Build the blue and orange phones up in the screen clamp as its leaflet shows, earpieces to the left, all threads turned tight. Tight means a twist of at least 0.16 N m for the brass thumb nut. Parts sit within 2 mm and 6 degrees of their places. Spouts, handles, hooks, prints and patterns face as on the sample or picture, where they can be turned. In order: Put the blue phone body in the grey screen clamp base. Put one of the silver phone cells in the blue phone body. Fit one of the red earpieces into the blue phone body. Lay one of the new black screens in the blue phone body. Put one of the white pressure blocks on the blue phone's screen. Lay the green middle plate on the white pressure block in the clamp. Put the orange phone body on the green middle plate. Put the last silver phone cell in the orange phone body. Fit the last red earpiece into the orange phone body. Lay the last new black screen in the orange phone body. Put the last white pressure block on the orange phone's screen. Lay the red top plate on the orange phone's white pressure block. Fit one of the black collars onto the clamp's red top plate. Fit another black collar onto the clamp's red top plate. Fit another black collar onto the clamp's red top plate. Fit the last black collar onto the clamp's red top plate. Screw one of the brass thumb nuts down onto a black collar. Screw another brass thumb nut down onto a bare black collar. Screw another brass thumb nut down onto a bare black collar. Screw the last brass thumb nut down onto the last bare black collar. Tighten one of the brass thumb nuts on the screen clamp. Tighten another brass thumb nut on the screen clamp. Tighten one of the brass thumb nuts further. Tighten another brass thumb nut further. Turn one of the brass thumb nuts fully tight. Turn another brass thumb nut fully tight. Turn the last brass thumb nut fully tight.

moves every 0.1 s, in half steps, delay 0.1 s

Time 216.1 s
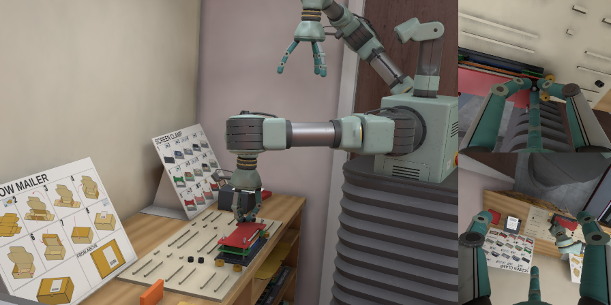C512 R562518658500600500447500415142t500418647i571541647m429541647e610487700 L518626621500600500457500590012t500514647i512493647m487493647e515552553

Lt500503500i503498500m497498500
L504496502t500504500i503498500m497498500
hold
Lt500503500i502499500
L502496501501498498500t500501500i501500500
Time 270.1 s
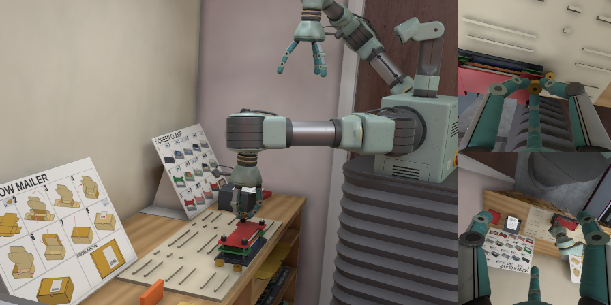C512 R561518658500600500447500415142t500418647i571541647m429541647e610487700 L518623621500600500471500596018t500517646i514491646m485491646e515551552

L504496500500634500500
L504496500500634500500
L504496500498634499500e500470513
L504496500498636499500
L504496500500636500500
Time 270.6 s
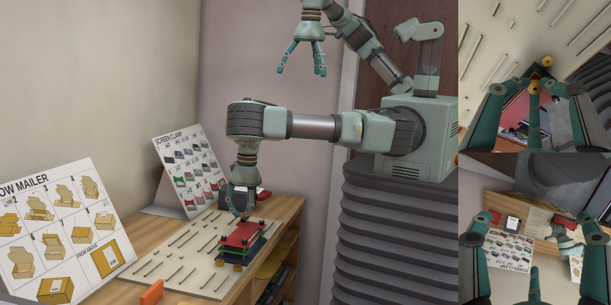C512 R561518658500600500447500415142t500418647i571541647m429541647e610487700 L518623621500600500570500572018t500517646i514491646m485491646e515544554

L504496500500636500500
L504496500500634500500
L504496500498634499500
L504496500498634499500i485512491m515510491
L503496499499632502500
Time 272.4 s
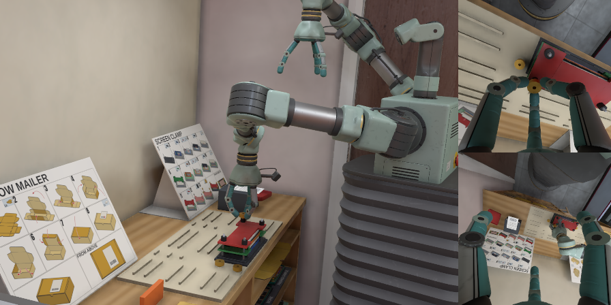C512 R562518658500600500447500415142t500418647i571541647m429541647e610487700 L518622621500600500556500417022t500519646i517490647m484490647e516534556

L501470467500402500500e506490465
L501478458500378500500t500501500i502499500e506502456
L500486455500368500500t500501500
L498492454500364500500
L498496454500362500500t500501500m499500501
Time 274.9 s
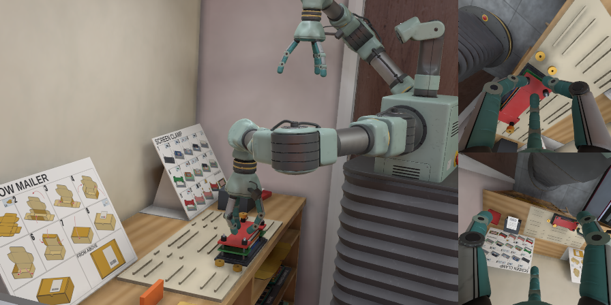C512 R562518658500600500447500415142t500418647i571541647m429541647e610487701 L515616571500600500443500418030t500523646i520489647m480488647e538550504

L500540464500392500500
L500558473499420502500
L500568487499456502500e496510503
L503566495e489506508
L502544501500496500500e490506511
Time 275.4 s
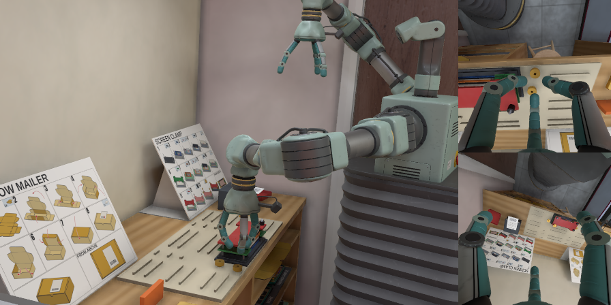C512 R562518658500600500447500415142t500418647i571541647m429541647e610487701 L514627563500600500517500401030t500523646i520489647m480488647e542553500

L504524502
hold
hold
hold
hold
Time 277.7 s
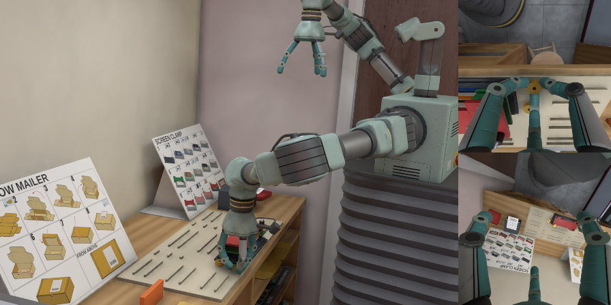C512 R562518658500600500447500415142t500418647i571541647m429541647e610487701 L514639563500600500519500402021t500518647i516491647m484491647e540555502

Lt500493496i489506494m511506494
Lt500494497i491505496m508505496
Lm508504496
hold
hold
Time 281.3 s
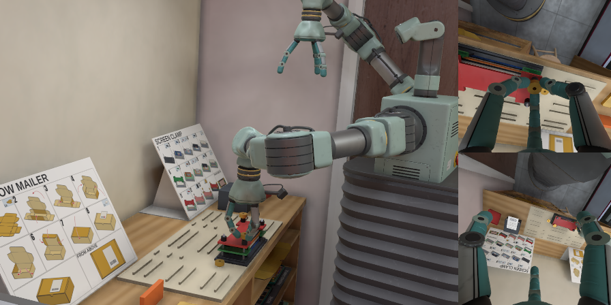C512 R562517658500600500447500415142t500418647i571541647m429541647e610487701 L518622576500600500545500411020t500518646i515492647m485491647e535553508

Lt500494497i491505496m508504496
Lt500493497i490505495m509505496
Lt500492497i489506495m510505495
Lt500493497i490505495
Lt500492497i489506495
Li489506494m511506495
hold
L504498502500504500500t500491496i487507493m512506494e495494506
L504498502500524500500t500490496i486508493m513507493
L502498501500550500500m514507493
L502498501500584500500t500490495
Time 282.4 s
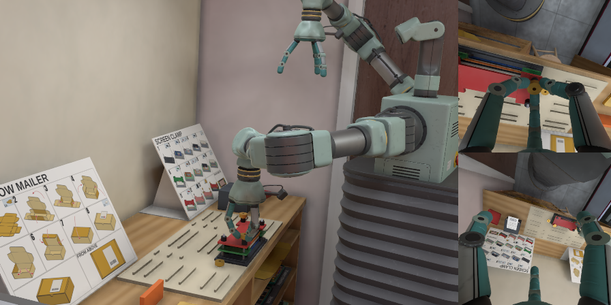C512 R562518658500600500447500415142t500418647i571541647m429541647e610487701 L518622576500600500541500409019t500517646i515491646m485492646e535552508

L502498501499610502500
L504498502499626502500
L504498502500632500500
L504498502498634499500e492488507
L504498502498634499500
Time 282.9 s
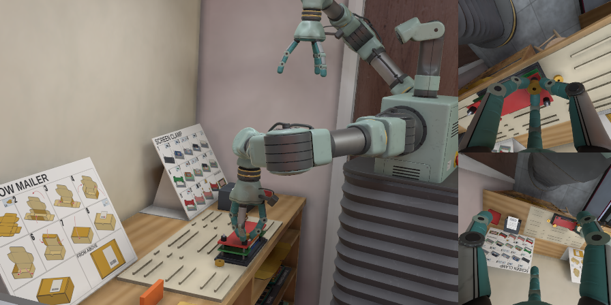C512 R562517658500600500447500415142t500418647i571541647m429541647e610487700 L518622576500600500461500408019t500517646i515491646m484492646e535552509

L504498502500634500500
L504498502500634500500
L504498502500634500500i487509493m514504494
L504496502499634502500
Re496504498 L504498500500634500500e496488504
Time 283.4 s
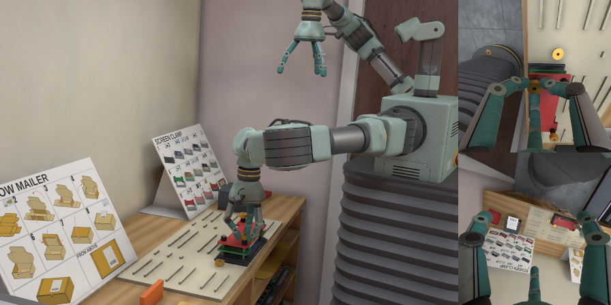C512 R562518658500600500447500415142t500418647i571541647m429541647e610487701 L518622576500600499401500489018t500518646i515491646m485492646e534550509

L504498500500634500500
L504496500500634500500
L504496500500634500500
L503498499499634502500
L503498499499632502500e497488505
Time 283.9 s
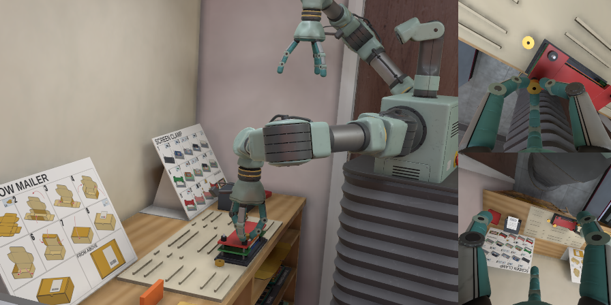C512 R562518658500600500447500415142t500418647i571541647m429541647e610487701 L518622576499600500442500581019t500518646i515492647m485492646e534547509

L503496499500632500500
L502496501498632499500
L502498501500634500500
L503496499500634500500
L503496499500634500500
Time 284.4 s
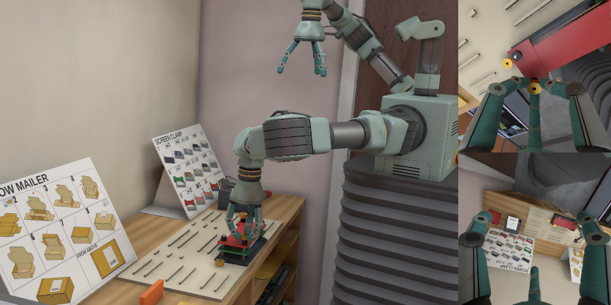C512 R562518658500600500447500415142t500418647i571541647m429541647e609487701 L518622576499600500541500591019t500517646i515491647m485491646e534545510

Re497500496 L503496499500634500500e496486507
L502498501500634500500
L502496501500634500500
L502496501499634502500e497500505
L502496501499630502500
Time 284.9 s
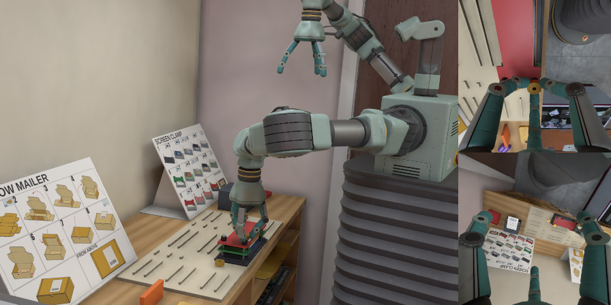C512 R562518658500600500447500415142t500418647i571541647m429541647e609487701 L518623576500600501598500519019t500517646i515492647m485491646e534543510

L504496502500610500500
L504496502498584499500
L504498502498548499500t500492496i488508493m512504494
L504496502500522500500t500493497i489507494m511503495
Lt500494498i490507495m510503496
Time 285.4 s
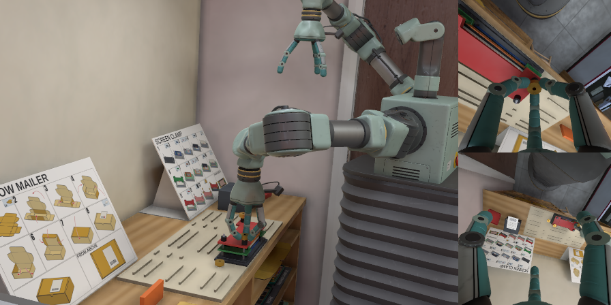C512 R562517658501600500447500415142t500418647i571541647m429541647e610487700 L518623576500600500577500436019t500517646i515492647m485491647e533543510

hold
Lt500493497
L503498499500498500500t500495498i493505497m508502497
L503498499500492500500t500498499i497502499m503501499
L504498502500482500500t500501500i501500500m499500500
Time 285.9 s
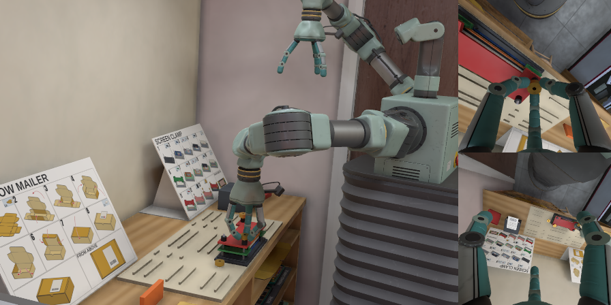C512 R562517658500600500447500415142t500418647i571541647m429541647e610487700 L518622576500600501576500435020t500518646i516492647m485491647e534543510

L504498502499464502500t500502500i501499500m498499500
L504498502499442502500t500503500i502498500m497498500
L503496499500410500500t500504500i504497500m496498500
L503496499500384500500t500505500i505497500m495497500
L503496499500368500500e499506497
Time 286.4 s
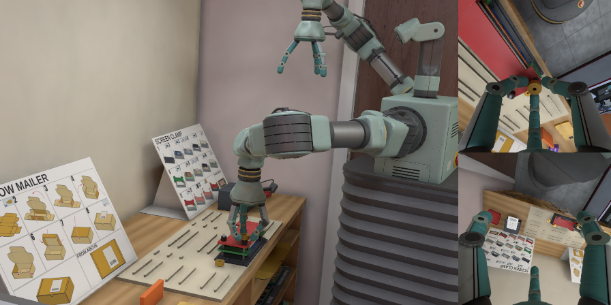C512 R562518658500600500447500415142t500418647i571541647m429541647e610487700 L518622576500600500596500473028t500522646i519489647m481489647e534544510

L504498502500364500500
L504498502502362501500
L502498501500362500500
L503498499500362500500
L502496501500362500500e499506502
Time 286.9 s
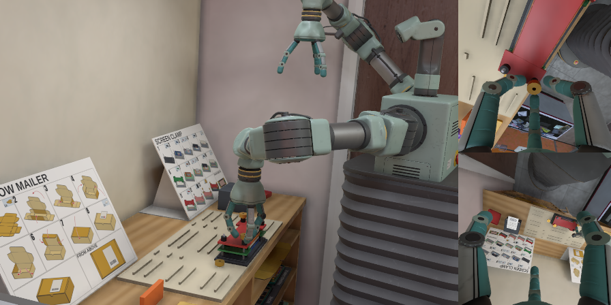C512 R562518658500600500447500415142t500418647i571541647m429541647e609487701 L518623576500600500569500572035t500525646i522488647m478487647e534546509

L504496500500362500500
L504496502500362500500
L502496501500362500500
L502498501499362502500
L503498499499362502500e497506501
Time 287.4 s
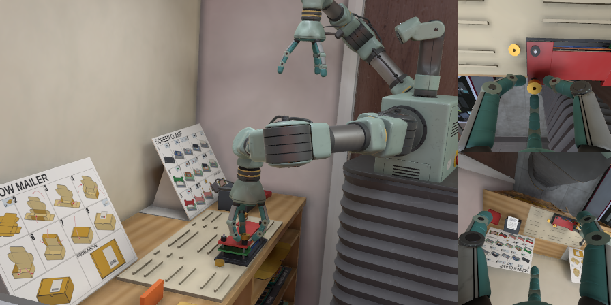C512 R562517658500600500447500415142t500418647i571541647m429541647e609487701 L518622576500600500468500595035t500525646i522488647m478487647e534548509

L504498500502362501500
L504496502502362501500
L504496502500362500500
L502496501500362500500
L502498501500362500500e496504504
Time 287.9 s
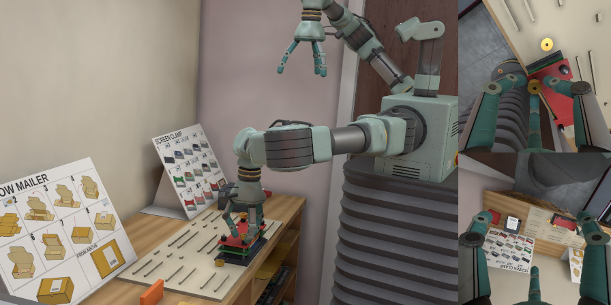C512 R562517658500600500447500415142t500418647i571541647m429541647e609487701 L518622576500600500401500516035t500525646i522488647m478487647e534550509

L503498499500362500500
L504496500500362500500i498501499m501501499
L504496500500362500500t500497499i494503498m506503498
L504496502500362500500t500498500i498501500m502501500
L502498501500362500500t500497499i495502498m504503498
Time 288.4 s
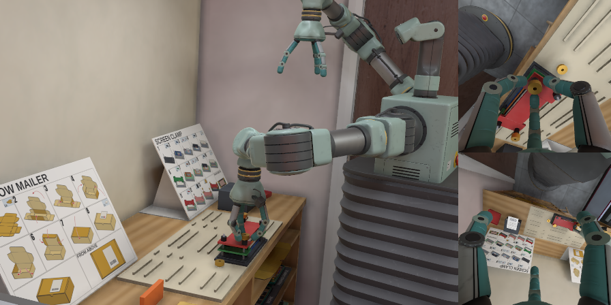C512 R562517658500600500447500415142t500418647i571541647m429541647e610487700 L518622576500600500432500427032t500525646i520489646m479488646e535552509

L502498501499364502500t500499501i498501501m501501501
L502498501499386502500t500497501i497502501m503502501e497502501
L504496502502414501500t500497501i498501501
L504496500502454501500t500495500i496503500m504502500
L503496499500488500500t500495500i499500500m505503500
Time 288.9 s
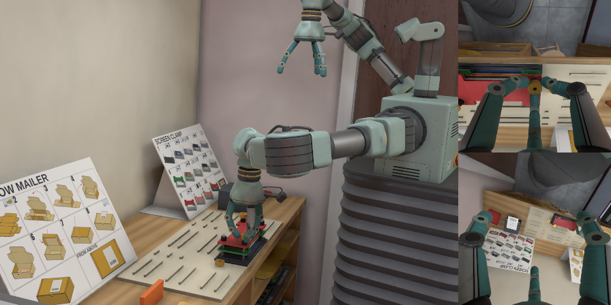C512 R562518658500600500447500415142t500418647i571541647m429541647e610487700 L518622576500600500525500403023t500520647i516491647m483490647e535553509

L503496499500524500500t500497500m501501500
L502498501500552500500t500496498i493503497m506504497
L502498501500584500500t500493496i488507494m511507494
L502498501499610502500m511506494
L502496501499626502500
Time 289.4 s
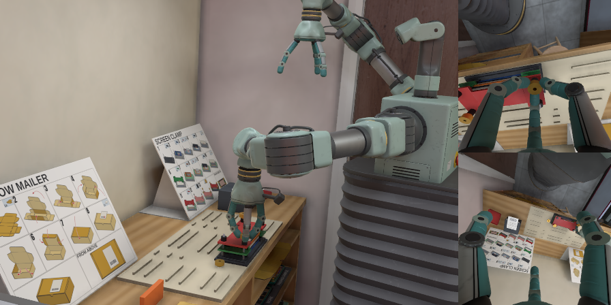C512 R562517658500600500447500415142t500418647i571541647m429541647e610487700 L518623576500600500491500400019t500518647i515492647m484491647e535553508

L502496501500630500500t500492496i489506494m511506494
L502496501498630499500t500491496i487507493m513507493e493486505
L502496501498632499500t500490495i486507492m514507492
L504496502499632502500
L504496502500632500500m514508492
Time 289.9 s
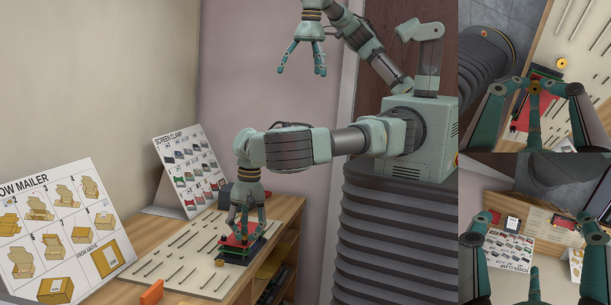C512 R562517658500600500447500415142t500418647i571541647m429541647e610487700 L518623576500600500416500446019t500518646i515492647m485491647e534551509

L504496502500632500500
L504496502500632500500
L504496502500632500500
L504496502500632500500e496488504
L504496502500632500500
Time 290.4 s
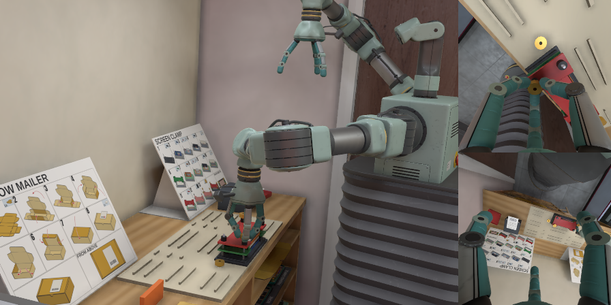C512 R562517658500600500447500415142t500418647i571541647m429541647e610487701 L518623576500600500411500546018t500518646i515492646m485491646e534550509

L504496502500632500500
L504496502500632500500
L504496500499632502500
L504496500500632500500
Re498500495 L504496500500630500500e496486504
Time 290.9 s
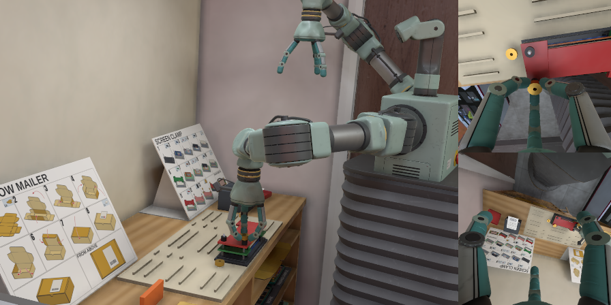C512 R562518658500600500447500415142t500418647i571541647m429541647e609487701 L518623576499600500505500600018t500518646i515492646m485491646e534548509

L504496500498630499500
L504496500500632500500
L504496500500632500500
L504496500500632500500
L504496500500632500500
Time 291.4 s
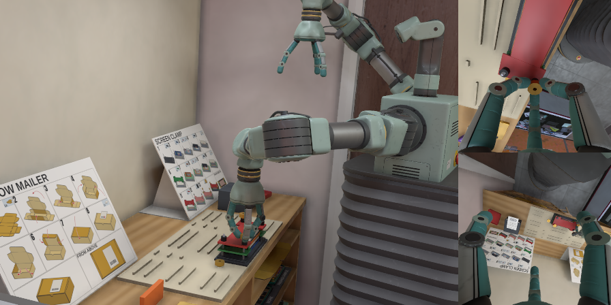C512 R562517658500600500447500415142t500418647i571541647m429541647e610487701 L518623576500600500583500556018t500518646i515492646m485491646e534546510

L504496500500632500500
L503496499500630500500e497482505
L503496499499626502500
L503494499499608502500
L503496499497584501500
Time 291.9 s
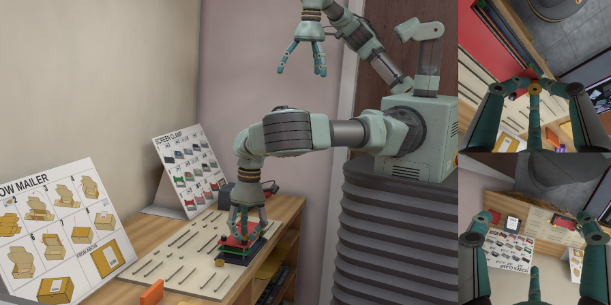C512 R562518658500600500447500415142t500418647i571541647m429541647e610487701 L518623576500600500586501449018t500517646i515492646m485491646e533543510

L503496499498550499500
hold
hold
hold
L503496499500490500500t500493497i489505495m511506495
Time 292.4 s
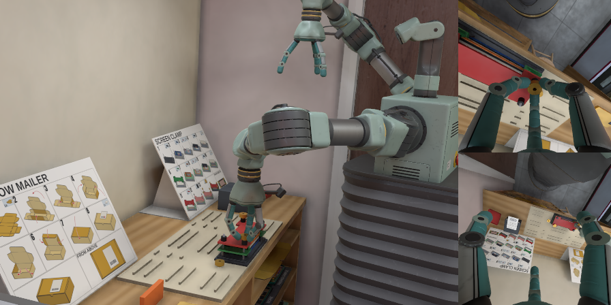C512 R562517658500600500447500415142t500418647i571541647m429541647e610487700 L518623576500600500567500426018t500517646i515492646m485491646e533542511

L503496499499480502500t500498499i496502498m504502498
L503496499499460502500t500501500i501500500m499500500
L502496501500440500500t500502500i501499500m498500500
L502496501502410501500t500503500i502498500m497499500
L502496501502382501500t500504500i502497500m496499500
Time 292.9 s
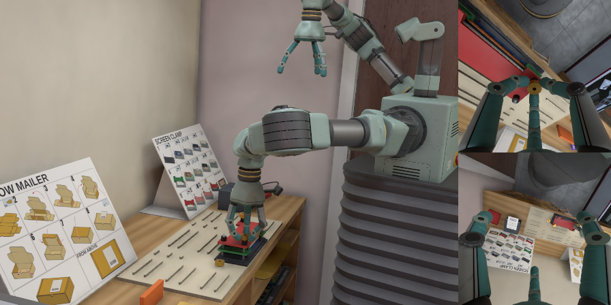C512 R562517658500600500447500415142t500418647i571541647m429541647e610487700 L518623576500600500585500448023t500519646i518492647m483490647e533543511

L504496500500366500500t500505500i504496499m496498499
L504496500500360500500i503497500m497498500
L502498501500360500500m498499500e498506504
L502498501502360501500
L502498501502360501500
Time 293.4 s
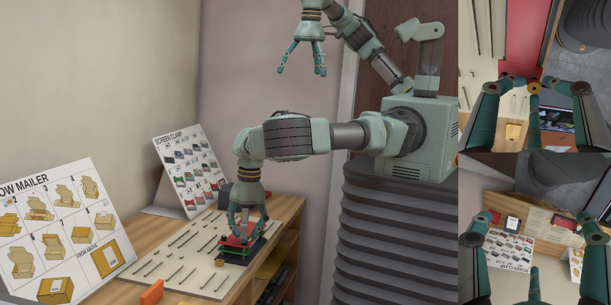C512 R562518658500600500447500415142t500418647i571541647m429541647e610487700 L518623576500600500588500548033t500525646i521488647m479488646e534545510

L504496500500360500500
L504496500500360500500
L504496500500358500500
L502496501499358502500e496504503
L502498501499360502500
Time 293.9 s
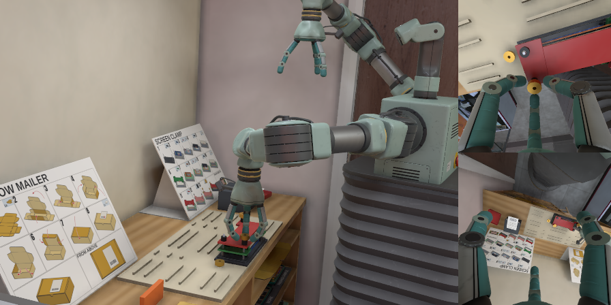C512 R562517658500600500447500415142t500418647i571541647m429541647e610487700 L518623576500600500496500600033t500525646i521488647m479488646e534548509

L502496501500360500500
L504498502502360501500
L504498500502360501500
L504498500500360500500
L503498499500358500500e497504501
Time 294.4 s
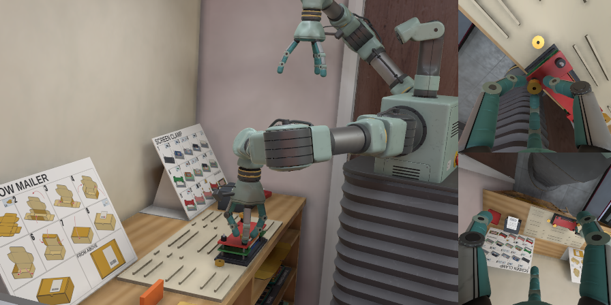C512 R562518658500600500447500415142t500418647i571541647m429541647e610487701 L518623576500600500414499551033t500525646i521488647m479488646e534550509

L502496501500358500500
L501496503500360500500
L504496502500360500500t500498500i499501500m501501500
L503498499500360500500t500497499i495503498m504503498
L504496500500360500500t500499501i499501500m501501500
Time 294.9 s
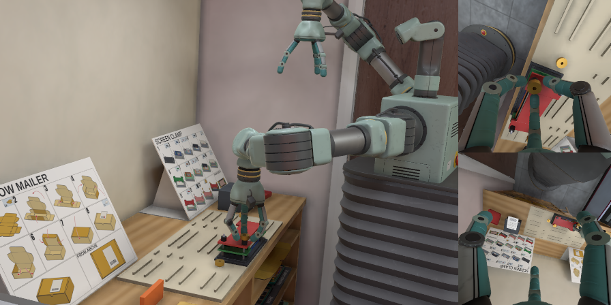C512 R562517658500600500447500415142t500418647i571541647m429541647e610487700 L518623576500600500416500446032t500524646i521488647m479488646e534551509

L504498500500360500500t500497499i494503498m505503498e498506504
L504496502499364502500t500499501i499501501m501500501
L502496501499384502500t500496501i497502501m503501501
L502498501500412500500t500497501i498502501m502501501
L502498501502452501500t500495500i496502500m503502500
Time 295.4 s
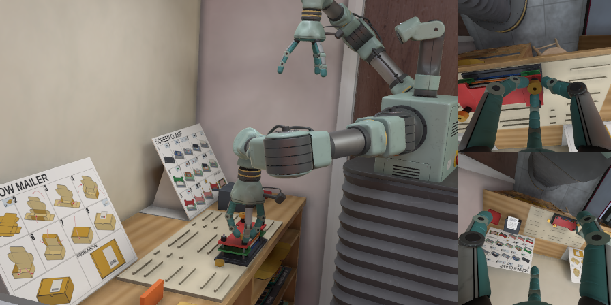C512 R562518658500600500447500415142t500418647i571541647m429541647e610487701 L518623576500600499514499401023t500520647i517491647m483490646e535553509

L503498499502488501500t500494500i500500499m502501500
L503496499500526500500t500496498i495502497m504503498
L503498499500554500500t500492496i488506494m510506495
L504498502500590500500t500489494i483510492m514509492
L502496501500618500500t500492496i487508494m512507494e495490506
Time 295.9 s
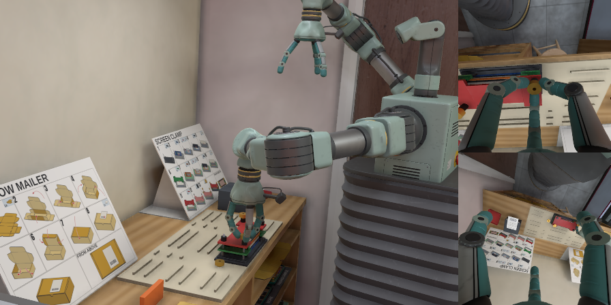C512 R562517658500600500447500415142t500418647i571541647m429541647e610487701 L518623576500600500506500400019t500517647i515491646m484491646e535554508

L502496501500636500500
L502496501499640502500t500490495i488508493m514507493
L502496501499642502500t500489495i486510492m515508492
L502496501499642502500t500488494i484510491m516509491
L502496501498642499500e493488505
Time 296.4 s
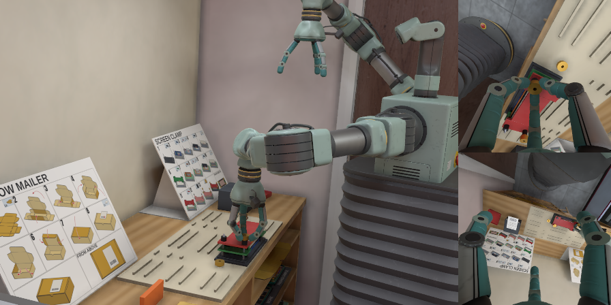C512 R562517658500600500447500415142t500418647i571541647m429541647e610487700 L518623576500600500416500446019t500517646i515491647m485491646e535552508

L504496502500642500500
L504496502500642500500m516508491
L504496502500642500500
L504496502499640502500
Re496502498 L504496502500640500500e495488506
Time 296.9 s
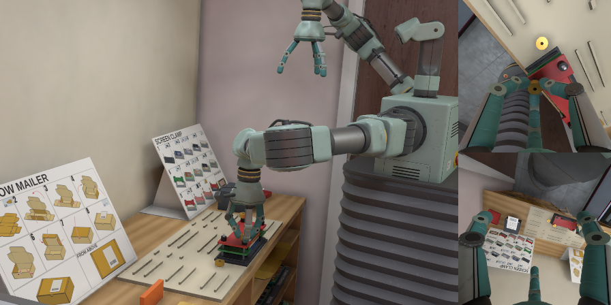C512 R561517658500600500447500415142t500418647i571541647m429541647e610487700 L518623576500600500415500552018t500517646i515491647m485491646e534550509

L504496502500642500500
L504496502498642499500
L504496502500642500500
L504496500500642500500
L504496500500642500500e498488504
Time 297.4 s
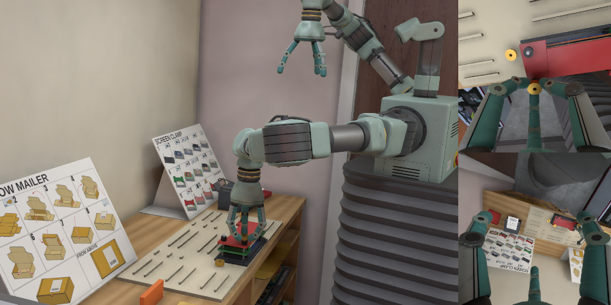C512 R562517658500600500447500415142t500418647i571541647m429541647e610487701 L518623576500600500509500600018t500517646i515491647m485491646e534548510

L504496500500642500500
L504496500500640500500
L504496500500636500500i484511490
L504496500500616500500
L504496500500590500500
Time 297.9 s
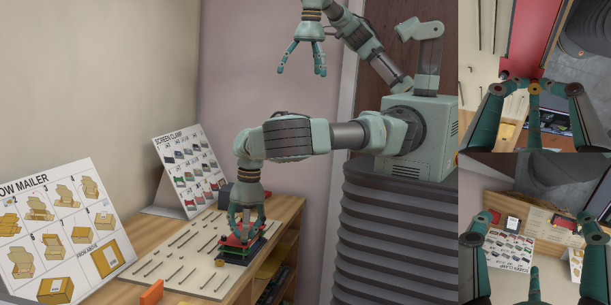C512 R562518658500600500447500415142t500418647i571541647m429541647e610487701 L518623576500600500593500538018t500517646i515492647m485491646e534546510

L504496500500552500500
hold
L504496500497506501500
hold
hold
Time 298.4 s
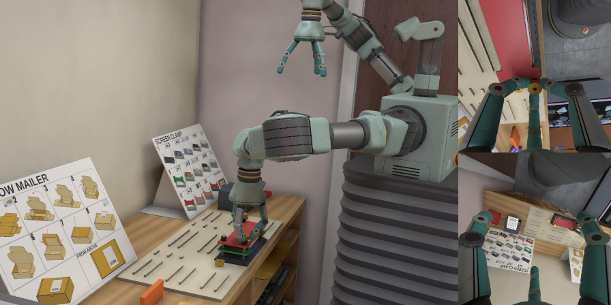C512 R562518658500600500447500415142t500418647i571541647m429541647e610487701 L518623576500600500600500507018t500517646i515492646m485491646e534545510

L503496499500492500500t500491496i488508493m512507494
L503496499500480500500t500497499i496503498m504502498e497492505
L503496499500460500500t500501500i501500500m499500500
L504496500500440500500t500502500i501499500m498499500
L504496502502410501500t500503500i502498500m497499500
